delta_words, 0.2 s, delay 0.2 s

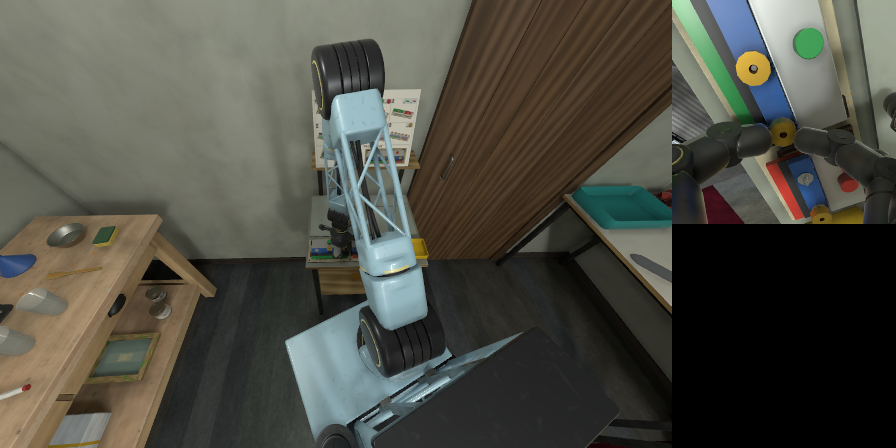R 30 889 570, 3 99 10, 38 -11 92, 17, tips 0 -22 158, 30 94 176, 0 18 160, -30 96 176. Camera 936, 0 78 63, 100 0 0

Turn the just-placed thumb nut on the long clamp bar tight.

R up 1 near 1 cw 21 close 15t500507496i500500500m500489494r500500500
